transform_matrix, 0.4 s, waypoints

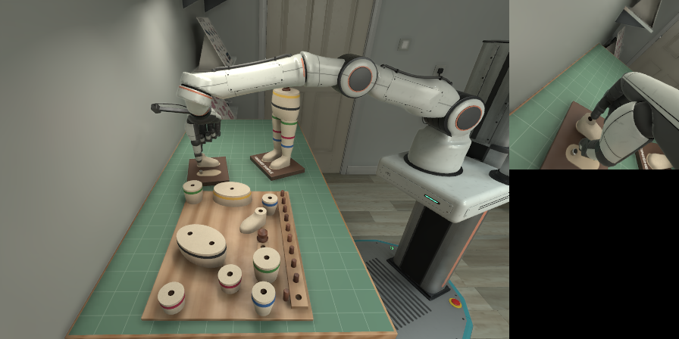R 764 -367 88, 1 -6 -100, -29 -95 6, 26, tips 21 33 177, 21 100 178, 9 62 105, -14 57 94, -30 55 85. Base. Camera 910 464 492, -34 -80 -50, -92 39 1
matrix: 0.957 -0.291 0.009 0.764 -0.290 -0.955 -0.064 -0.367 0.027 0.059 -0.998 0.088; gripper: 0.026; thumb: 0.021 0.033 0.177; index: 0.021 0.100 0.178; middle: 0.009 0.062 0.105; ring: -0.014 0.057 0.094; little: -0.030 0.055 0.085
base: 0.000 0.000 0.000

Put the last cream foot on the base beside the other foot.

matrix: 0.953 -0.303 0.007 0.764 -0.303 -0.953 -0.019 -0.368 0.012 0.016 -1.000 0.104; index: 0.021 0.100 0.177; little: -0.031 0.056 0.084
